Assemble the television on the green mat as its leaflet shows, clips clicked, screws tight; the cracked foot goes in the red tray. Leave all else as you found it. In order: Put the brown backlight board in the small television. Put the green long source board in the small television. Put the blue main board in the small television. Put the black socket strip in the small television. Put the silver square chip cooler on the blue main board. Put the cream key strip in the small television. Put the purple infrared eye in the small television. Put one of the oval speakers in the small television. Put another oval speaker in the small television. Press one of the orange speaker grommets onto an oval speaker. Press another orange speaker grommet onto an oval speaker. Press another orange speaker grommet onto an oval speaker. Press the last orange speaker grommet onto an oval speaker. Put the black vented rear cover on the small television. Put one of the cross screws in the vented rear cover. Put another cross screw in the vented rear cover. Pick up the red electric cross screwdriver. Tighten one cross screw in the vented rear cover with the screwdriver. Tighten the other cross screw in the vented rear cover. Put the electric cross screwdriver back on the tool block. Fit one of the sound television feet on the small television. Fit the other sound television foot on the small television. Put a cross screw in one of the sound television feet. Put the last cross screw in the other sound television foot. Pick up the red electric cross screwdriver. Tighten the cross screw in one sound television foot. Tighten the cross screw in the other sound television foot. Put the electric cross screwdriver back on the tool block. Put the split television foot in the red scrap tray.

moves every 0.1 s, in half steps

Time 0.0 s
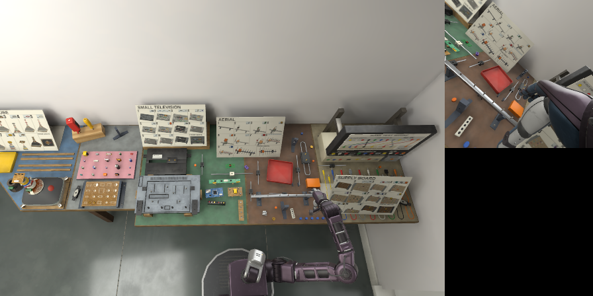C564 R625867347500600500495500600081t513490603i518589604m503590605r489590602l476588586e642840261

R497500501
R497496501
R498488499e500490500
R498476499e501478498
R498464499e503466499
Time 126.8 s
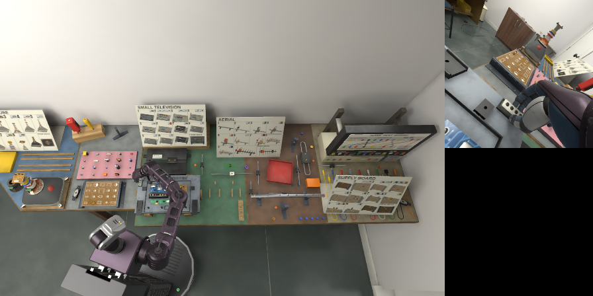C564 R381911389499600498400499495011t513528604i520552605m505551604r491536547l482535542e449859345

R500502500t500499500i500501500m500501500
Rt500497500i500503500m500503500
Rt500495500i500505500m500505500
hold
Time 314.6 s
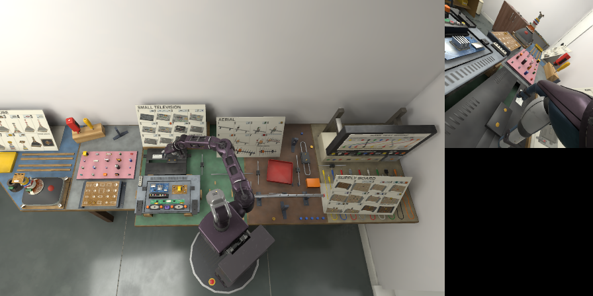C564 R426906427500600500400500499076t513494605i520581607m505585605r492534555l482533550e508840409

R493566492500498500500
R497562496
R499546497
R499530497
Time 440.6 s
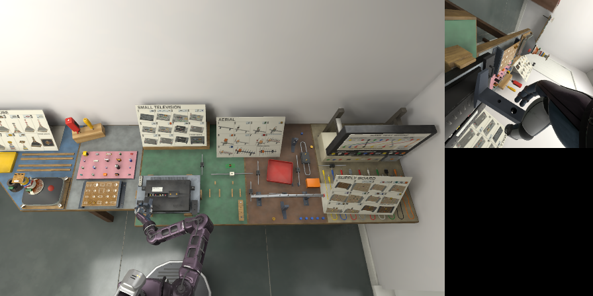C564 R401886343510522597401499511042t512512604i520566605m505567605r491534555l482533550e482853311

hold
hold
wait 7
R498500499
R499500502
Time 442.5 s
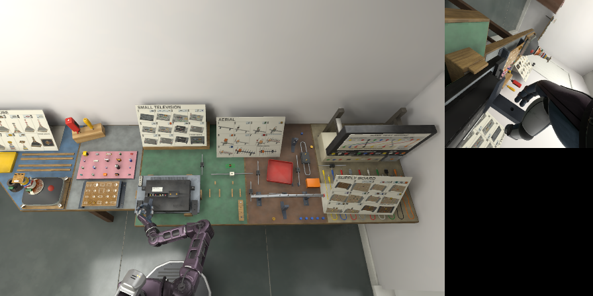C564 R401892343511517598401500511042t512512604i520566605m505567605r491534555l482533550e482863307

R501554498500498500500e505546473
R498542499
R498526499
R496512498
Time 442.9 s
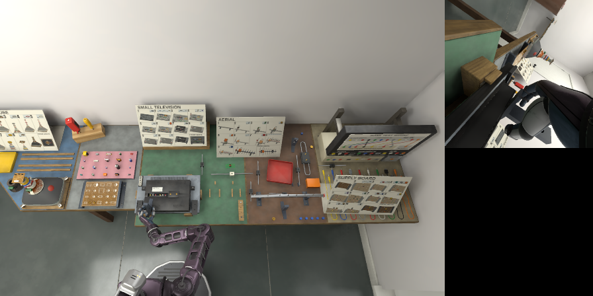C564 R401901343510517598401499510042t512512604i520566605m505567605r491534555l482533550e483869303

hold
hold
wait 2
Rt500513500i500488500m500488500
hold
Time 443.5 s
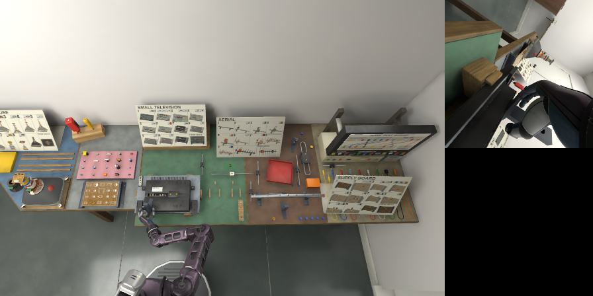C564 R401901343510517598401499510038t512514604i520564606m505564605r491534555l482533550e483870303

Rt500512500i500489500m500488500
Rt501507499i499496499m500497499l501500499
Rt502519494i499491497m500492497r500500498l501500498
Rt504531486i498485494m499487493
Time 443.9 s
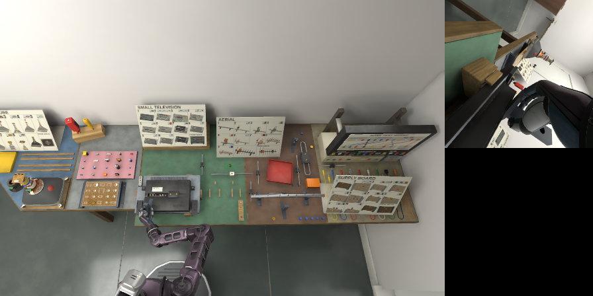C564 R401901343510517598401499510019t512524604i520555605m505556605r491534554l482533549e483870303

R498494499t504532485i498484494m499485493r500500497l500500498
R498484499t504532485i497481493m499483492l500500498
R498464499r500500498
R498444499t504530486m500484493r500500498l501500498
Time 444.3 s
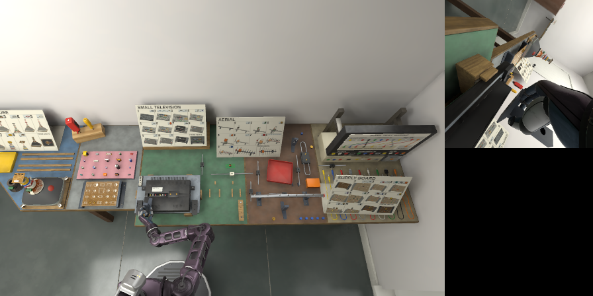C564 R401897343510517598400499510018t513525604i518555605m504555605r492533552l482533547e483868304

R496434498496500500500t503529487i499483494m501486494r500500498
R493438496485500499500t502527489i499484495m501487495r500500498l500501498e501454523
R488454494473498500500t502525490i499485495m500488495r500500498e499452524
R484476492463498501500t501523491i499487496m499489495r500501498l500500498e495456522
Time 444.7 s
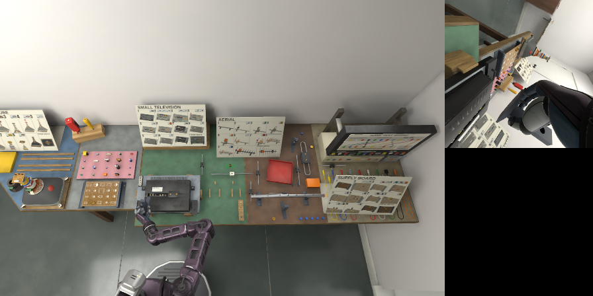C564 R400887343509529595400501509018t513524604i519555605m505555605r492533549l482534545e484861307

R482490491454498501500t501521492i499488496m499489496l500501498
R481496493449498503500t501519493m500490496r500501499
R480496492444496503500i499489497r500501499
R480498492444496503500
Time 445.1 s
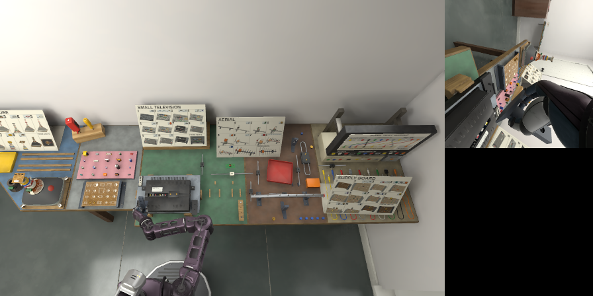C564 R396887341507559580400502507019t512524604i520555605m506555605r492535548l482535543e483853311

R478498491443498502500t502520493r500501499
R478498491445498501500
R480498492445496501500
R480500492444496503500
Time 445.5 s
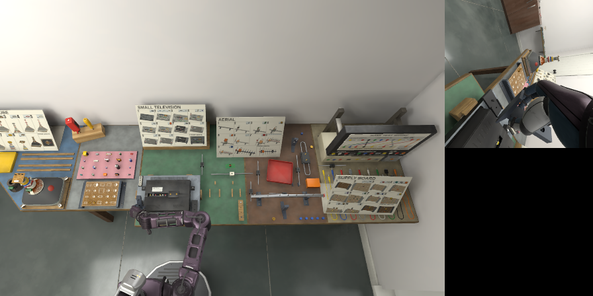C564 R392888339505584554400503504019t512524604i521555605m506555605r492535547l482535543e480845314

R479500493444498503500
R479500493443498502500e477474509
R479502493443496502500e471482508
R479502493444496503500e469500504
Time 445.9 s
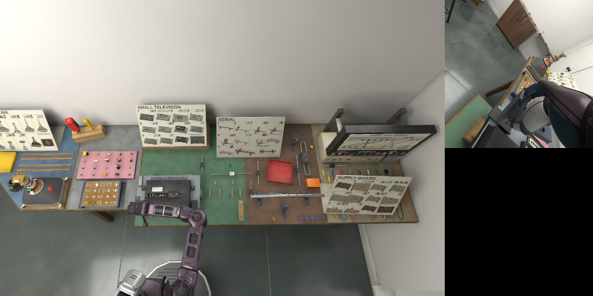C564 R389889337503598519400502501019t512524604i521555605m506555605r492535547l482535543e476841315

R479502493446498504500
R481504493451498504500t503521493r500501500
R484516496461498502500
R488540501470498500500
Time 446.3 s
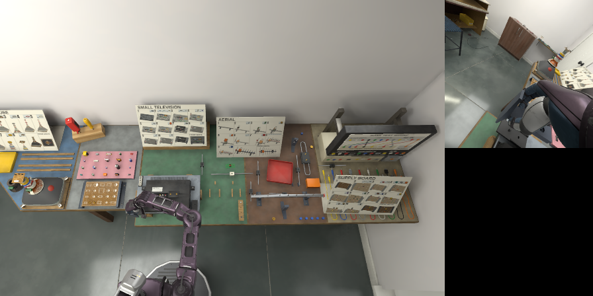C564 R385891336500599489400500499019t512524604i521555605m506555605r492536547l482535543e469845315

R493558505482500500500
R496568507
R499562506
R500548504
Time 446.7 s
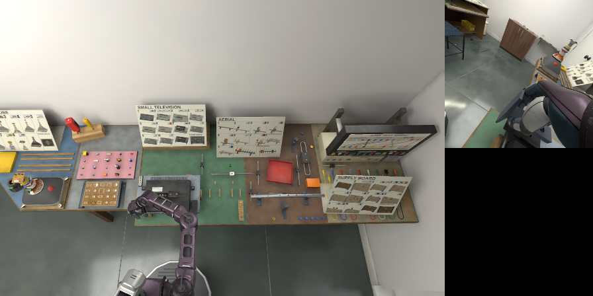C564 R385903337500598483400500499019t512524604i521555605m506555605r492536547l482535543e464853313

R499528502
Rt504520493m499490496
R498502499500500500500
hold
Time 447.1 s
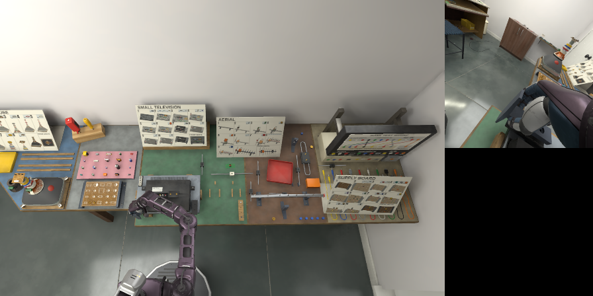C564 R385906337500599483400500499019t513524604i521555605m506555605r492536547l482535543e463855313

Rt503521492i498489496
hold
hold
Rt502523491i498487496m499489495
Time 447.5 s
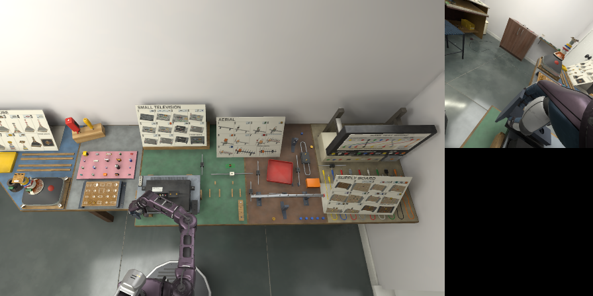C564 R385906337500599483400500499019t513524604i520555605m506555605r492536547l482535543e463855313

Rt503525490m499488494
Rt503526490i498486495m499487494
hold
R499500497m499488495
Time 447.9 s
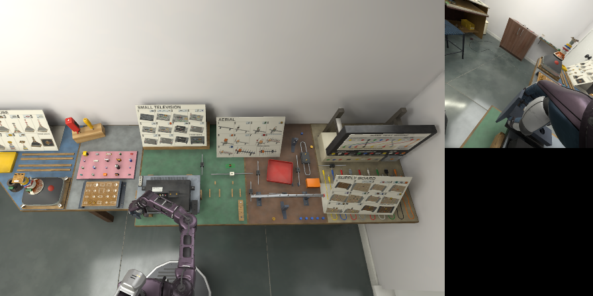C564 R385906337500599483400500499018t513524604i520555605m505555605r492536547l482535543e463855313

R498500499503500499500i498487496
R498502499t502525490m500489495
R498504499503500499500
hold
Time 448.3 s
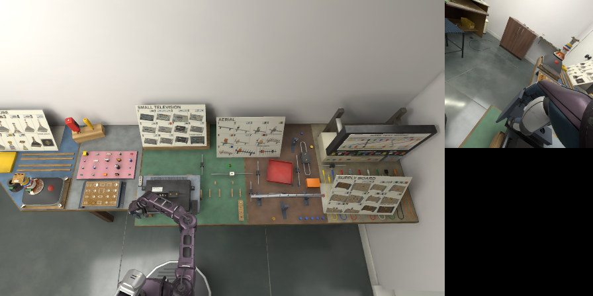C564 R385906338501599484400501499018t513524604i520555605m505555605r492536547l482535543e463855313

R498506499t503524491m499489496
R498506499i498488496
R499508497t503523492
R499506497
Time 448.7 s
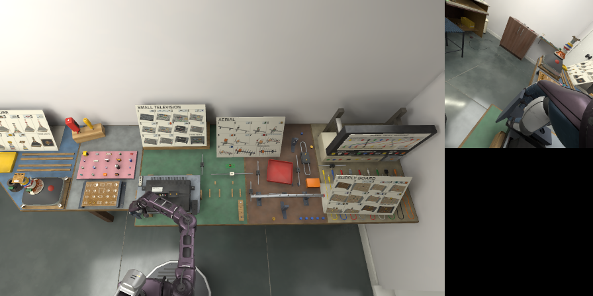C564 R385908338501599484400501499018t513524604i520555605m505555605r492536547l482535543e463856312

R501506498t502522492
R500506500
R498506499
R498508499
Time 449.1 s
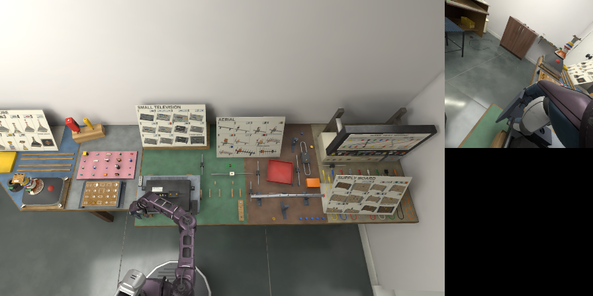C564 R385909338501599484400501499019t512524604i520555605m505555605r492536547l482535543e463856312

R498508499
R499508497
hold
R500498500
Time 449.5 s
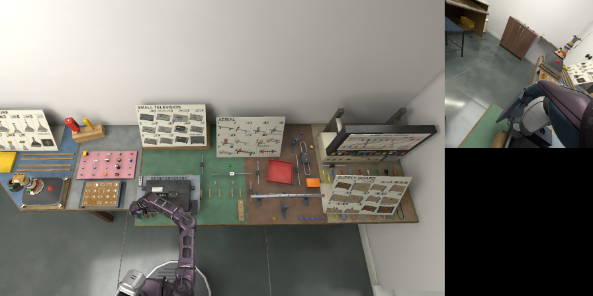C564 R384910338500599485400500499018t512523604i520554605m505554604r492536547l482535543e462857312

R500498500
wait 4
Rt501513496i499493498m500494498
R499500497t500501500i500499500m500499500
Rt500498500i500502500m500502500
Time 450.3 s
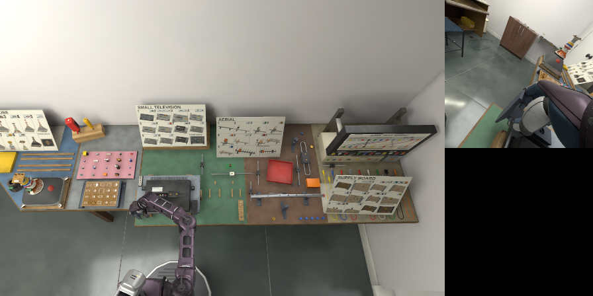C564 R385909338501599484400501499020t512522604i520555605m505555605r492536547l482535543e462857312

Rt500497500i500504500m500504500
Rt500495500i500507500m500507500r500500501l500500501
Rt500495500m500507500r500498503l500499503
Rt500497500i500503500m500504500r500497504
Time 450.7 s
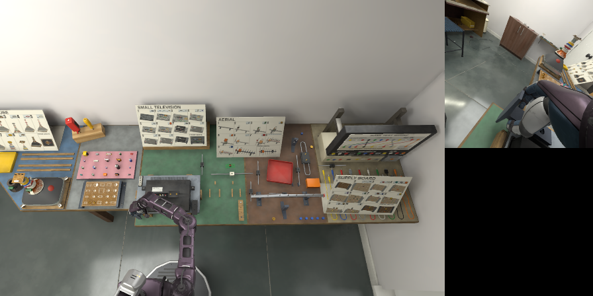C564 R385910338501599484400501499031t512518604i520561605m505561605r492536548l482535544e463857312

Rr500499505l501498504
R498496499m501499500r500500503l500500503
R498490499r500500503
R499476497l500500501
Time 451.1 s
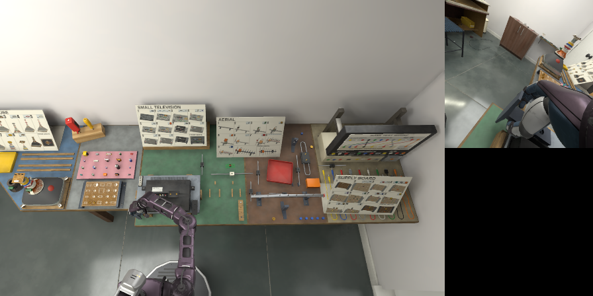C564 R384909338501599484400501499033t512516604i520562605m505562605r492534553l482534548e462856312

R501460498r500500502l501499502
R501446498
R498442499l500500501
R497448496
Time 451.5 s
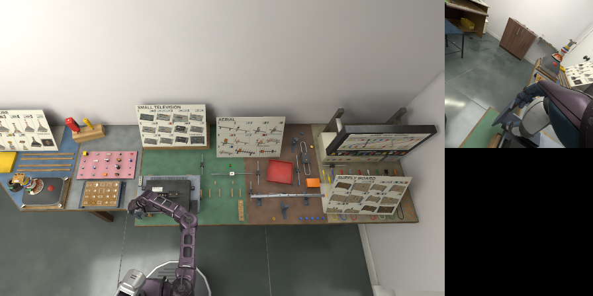C564 R385900338501599484400501499033t512516604i520562605m506562605r492534555l482533550e464852313

R499462497
R498476499
hold
hold
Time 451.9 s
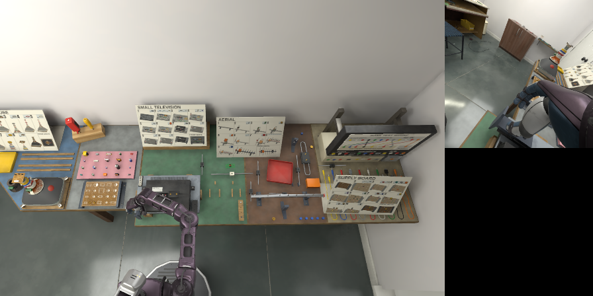C564 R385895338501599484400501499033t512516604i520562605m506562605r492534555l482533550e465849314

R499500497
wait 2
Rt500498501i499503501m499497499
Rt500490502i497512502m499487491
Rt500481500i495521500m499478476
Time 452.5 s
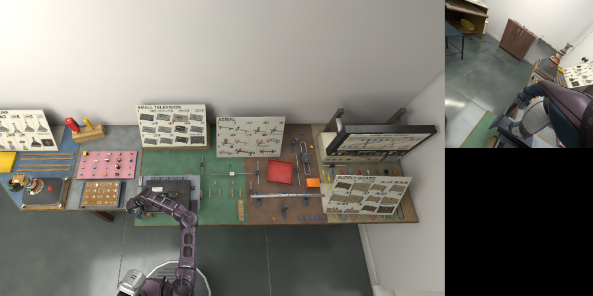C564 R385895338501599484400501499034t512515605i520564606m505560604r492534555l482533550e465849314

Rt501477498i495522497m500480467
Rt501482497i495515496m501489471
Ri497508498m501498484
Rm500498493
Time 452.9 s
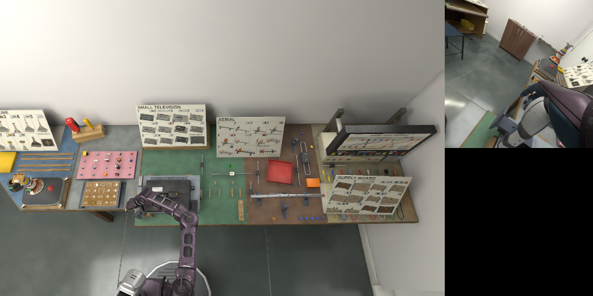C564 R385895338501599484400501499058t513492604i514587604m505537569r492534555l482533550e465849314

Rm500499495
hold
hold
hold
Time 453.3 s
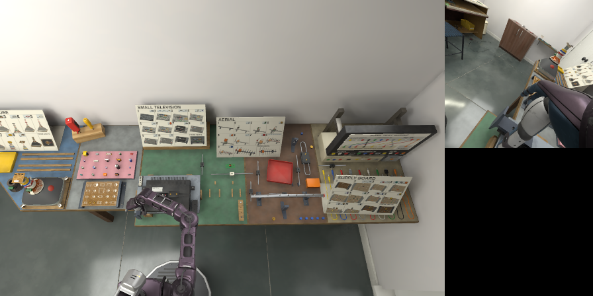C564 R385895338501599484400501499061t513489603i513589604m505536562r492534555l482533550e465849314

R506498501500504500500t500504501i500496501
R518498505500512500500t500517502i500483502
R538498513503524499500t500516501
R557498521503536499500t500513500i500487500e568484499
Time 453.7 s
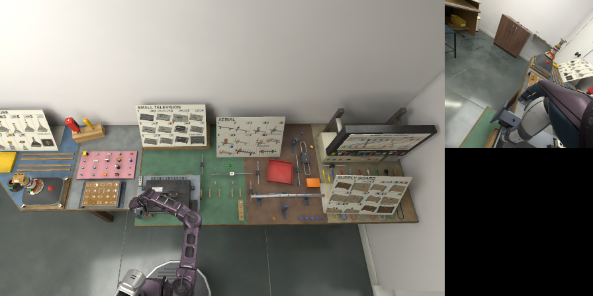C564 R388895339500599485400501507041t513502605i513575606m505536562r492534555l482533550e469849314

R574498527504546497500t500510500i500491500e585484492
R585496531504552497500t500509500i500491500e590482488
R587496532504556497500t500505500i500496500e588482483
R589496533503558499500t501512498i501490498m500500499r500500499
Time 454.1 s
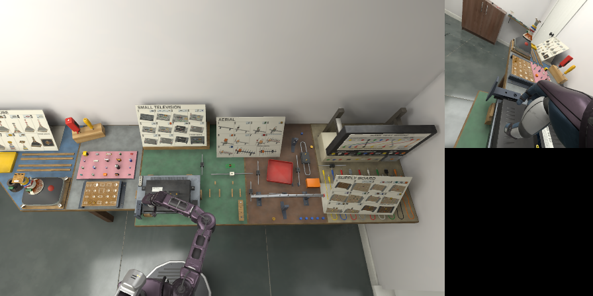C564 R404894345496599488408502539026t513513605i513565606m505536562r492534555l482533550e486846312

R589496533503558499500t500499500i500501500m500501500r500500501
R589496533502556496500
R589496533502556496500m500500501r500500501
R587498532502558496500
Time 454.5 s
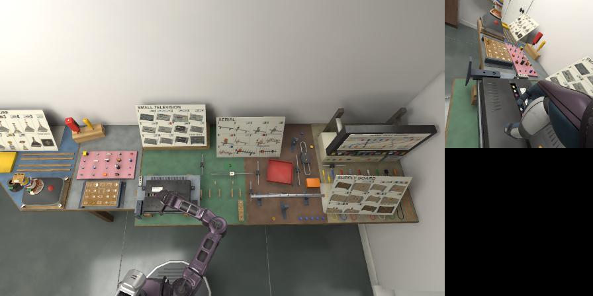C564 R424893353493599492433501574027t513512605i513566606m505537562r492534556l482533550e499844307

R589498533504558497500
R589496533504558497500
R589496533504558497500
R589498533502558496500
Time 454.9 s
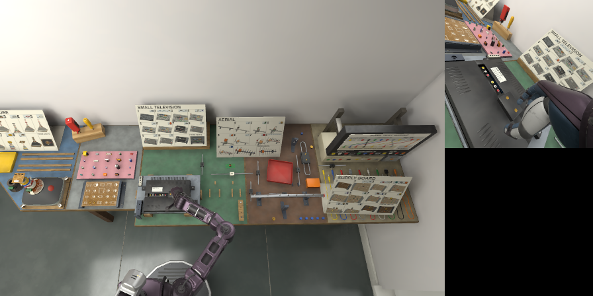C564 R441893359492600497467500594027t513512605i513566606m505537563r492534556l482533550e508844301

R589498533502558496500e524494483
R586498534500558496500
R588498535500558496500
R589500533500556496500
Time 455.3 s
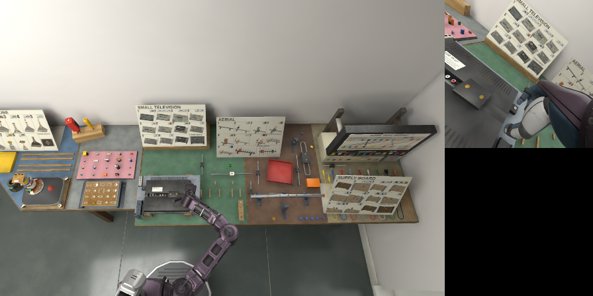C564 R459893366493600499505501600027t513512605i513566606m505537563r492534556l482533550e512843299

R589498533500558496500
R589498533498558495500
R586498534498558495500e496482507
R588498535498558495500e490466515
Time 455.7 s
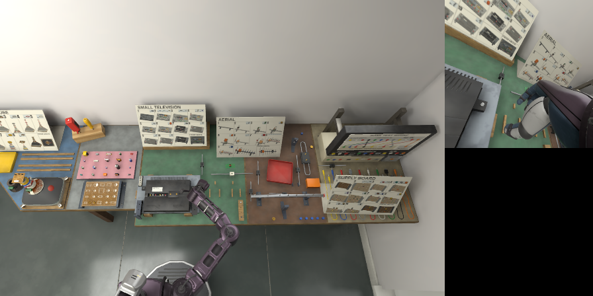C564 R477893373495600500542502591027t513512605i513566606m505537563r492534556l482533550e513843298

R588498535500558496500e485458519
R587498532499556497500e483456520
R587498532500556496500e475464523
R586496534498556495500e464474526
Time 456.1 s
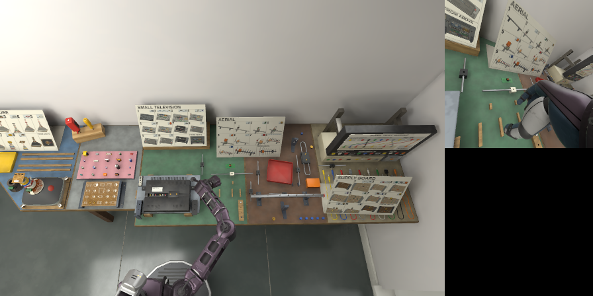C564 R494893379498600501573501568027t513512605i513566606m505537563r492534556l482533550e509835302

R578494532498552495500e455488531
R568496526500546496500e458502525
R547498518499532497500e463504519
R528500510499520497500e472510515
